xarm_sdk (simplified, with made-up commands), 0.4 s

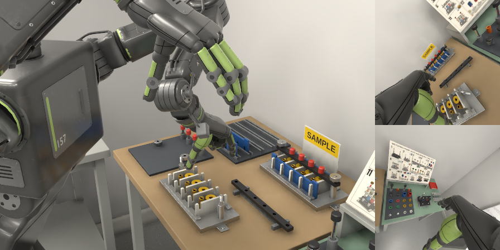R 424 -221 1334, 0 0 -100, 100 0 0, 96, tips 15 -12 123, 21 106 124, 4 106 125, -13 107 122, -28 104 102. L 363 157 1022, -14 16 -98, -74 -67 0, 72, tips 15 12 123, 15 -105 124, 6 -44 74, -10 -40 66, -21 -39 59. Base. Camera 563 -725 1542, -25 87 -43, 96 27 -3
right.set_servo_cartesian([424.5, -221.0, 1334.2, -179.9, 0.0, 89.9])
right.set_gripper_position(850)
right.move_thumb(15.0, -12.0, 123.1)
right.move_index(21.1, 105.6, 124.2)
right.move_middle(4.0, 106.3, 125.3)
right.move_ring(-12.5, 106.7, 121.6)
right.move_little(-28.1, 104.4, 102.2)
left.set_servo_cartesian([363.3, 156.6, 1021.7, -179.7, 12.2, -47.8])
left.set_gripper_position(637)
left.move_thumb(15.3, 12.3, 122.8)
left.move_index(15.3, -105.4, 123.5)
left.move_middle(6.5, -44.0, 73.7)
left.move_ring(-9.9, -39.9, 65.6)
left.move_little(-21.3, -38.5, 59.4)
base.move(0.0, 0.0, 0.0)

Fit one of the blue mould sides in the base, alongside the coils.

right.set_servo_cartesian([425.3, -216.0, 1334.7, -179.9, 0.2, 89.9])
right.move_thumb(14.9, -12.0, 123.1)
left.set_servo_cartesian([364.0, 160.4, 1020.6, -179.9, 12.1, -47.8])
left.set_gripper_position(636)
left.move_thumb(15.4, 12.1, 122.8)
left.move_middle(6.5, -44.0, 73.8)
left.move_ring(-10.0, -39.7, 65.3)
left.move_little(-20.5, -38.6, 59.4)
base.move(-4.0, -13.1, 1.8)
